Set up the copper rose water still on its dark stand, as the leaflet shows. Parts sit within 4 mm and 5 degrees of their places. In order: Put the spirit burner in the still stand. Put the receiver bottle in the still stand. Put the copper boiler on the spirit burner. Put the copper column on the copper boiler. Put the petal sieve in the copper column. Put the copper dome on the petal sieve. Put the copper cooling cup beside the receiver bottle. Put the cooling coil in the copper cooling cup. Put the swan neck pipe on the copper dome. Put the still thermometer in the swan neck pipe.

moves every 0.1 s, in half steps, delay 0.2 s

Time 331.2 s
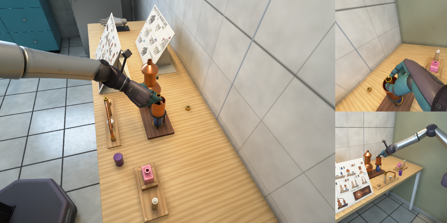C550 R498632382560564547561501421008t515532625i515565625m507545563r490543556l478542551e399555322

R405468449493480486500i500503500m500500506r500499505l500499504
R401496458488472481500m500500506r500499503l500499503
R406522468487466478500m500500506r500501504l501499505
R411534477486462476500m500500502l501499504
R414538480485460474500m500500502r500501503l501500504e507502474
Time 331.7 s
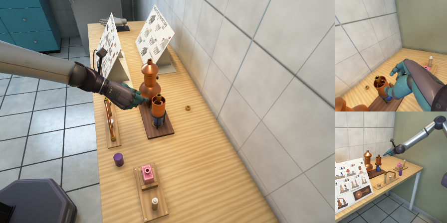C550 R482626374560561551569492428022t514522625i515572625m507544570r490541561l478540555e392539315

R415538482485460474500m500500502r500500502
R416540484485460474500
R418538483485460474500r500499501
R417538485486460476500r500499501
R418538483488460475500
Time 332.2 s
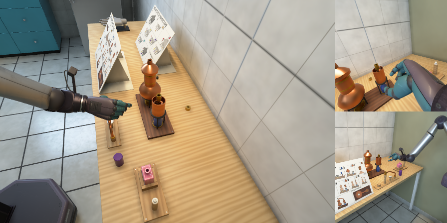C550 R465633370556557560582472450022t514521625i515572625m507544574r490541565l479539560e392539311

R416538484488460475500
R416540484487460473500
R419538484488462475500
R423536484487464478500
R437530486490470480500
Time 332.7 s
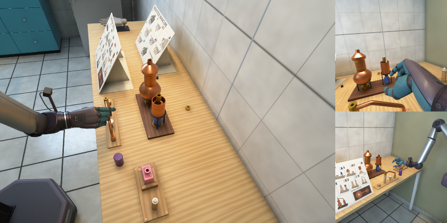C550 R449641367548555568585453477022t514521625i515572625m507544574r490541566l479539560e397544309

R452522488493478486500
R470514493496486491500
hold
hold
R496500497
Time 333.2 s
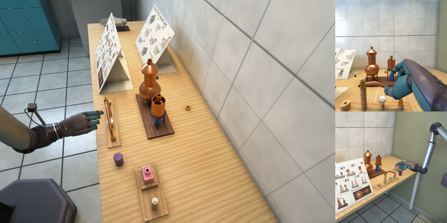C550 R438646365542554573582443494022t514521625i515572625m507544574r490541566l479539560e401551309

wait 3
Ri500502501
Rt500492501i501510502m499501510
Rt500480501i502520501m498511532
Rt501472499i504525499m498538546
Rt501475497i506520498m498557537
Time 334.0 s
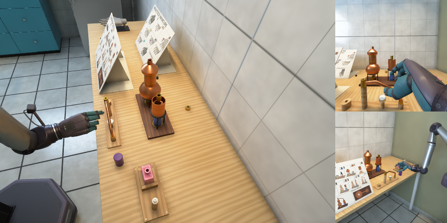C550 R438647365542554573582443495030t514517625i516579627m506544581r490541566l479539560e401552309

Ri506513497m502544517
Rm502524502
Ri502503499m502511500
hold
Rm500503500
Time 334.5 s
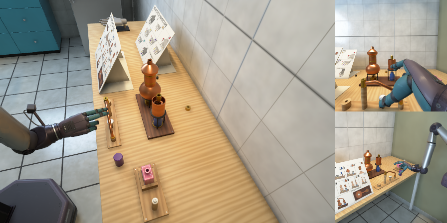C550 R438647365542554573582443495096t515488623i523602626m506601625r490541566l479539560e401552309

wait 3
R504504507t500504501i500498501m500498500
R509510518499500498500t500517502i500488501m500488500
R513516527
R514520529t500513500i500490499m500488500
R517520530t500510500i500491500m500488500
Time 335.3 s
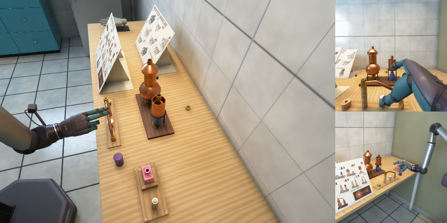C550 R438647366542554573582443495092t515494624i523599626m506602625r490541566l479539560e401552310

R516520528t500512500i500490500m500488500
R519520529t500513500i500489500m500488500
R516520528t500511500i500490500m500488500
R513520527t500509500i500488500m500488500
R512516523t500501499i500498499m500498499
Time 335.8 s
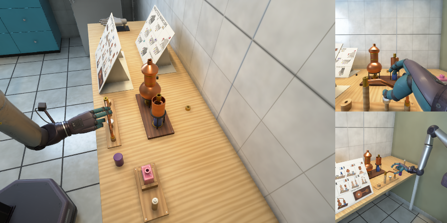C550 R442652372542554573582442496052t515515625i523581626m506582626r490541566l479539560e403557313

R508512516t500508498i500495499m500496499r500500498l500500498
Rt500501500m500498500r500499500l500500499
Rt500507499i500494499m500494499r500500499l500500499
R500500500t501511498i500493499m500493498r500500497l500500498
Rt500501500i500501500m500499500r500500501l500500501
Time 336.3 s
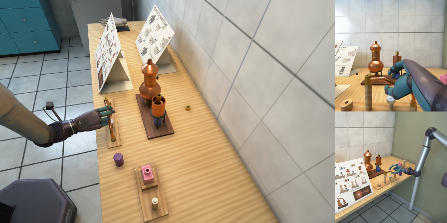C550 R444655377542554573582442496031t515526624i523571625m506571625r490540565l479539559e404561316

Rt500503499i500499500m500498500r500500501l501500500
Rt499492502i500503501m500503502r500500502l500500502
Rr500500501l500500501
Rr500500501
hold
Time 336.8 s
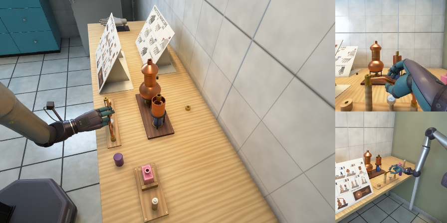C550 R445655377542554573582442496023t515530623i523568625m506567624r490540565l479539559e404561316

hold
Rt500507500i500496500m500494500
hold
Ri500496500m500494499
Rt500505499i500496500m500494499
Rt500505500i500496500m500495500
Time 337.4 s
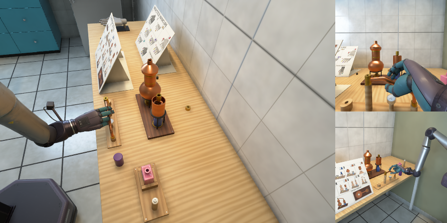C550 R445655377542554573582442496020t515530625i523566625m506564626r490540566l478539560e404561316

Ri500496500m500496500
Rt500504500i500496500m500496500
Rt500499500i500496500m501500500
Ri500495500
Ri500495500m500500499
